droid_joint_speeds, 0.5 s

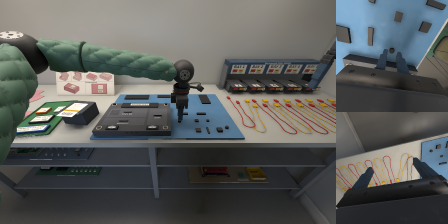R joints 6 110 16 119 -61 98 -147, 524 -511 1104, 0 0 -100, 0 100 0, 110. L joints 109 24 -102 111 -75 80 -6, 646 -60 900, 0 0 -100, -100 0 0, 25. Torso joints 478. Head 0 33. Camera 148 -4 1256, 83 0 -56, 0 -100 0

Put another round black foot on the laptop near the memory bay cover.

[0.00, 0.00, 0.00, 0.00, 0.00, 0.00, 0.00, 0.00, -0.04, 0.00, -0.03, 0.01, -0.05, -0.03, 0.01, 0.77, 0.000, 0.00, 0.00]
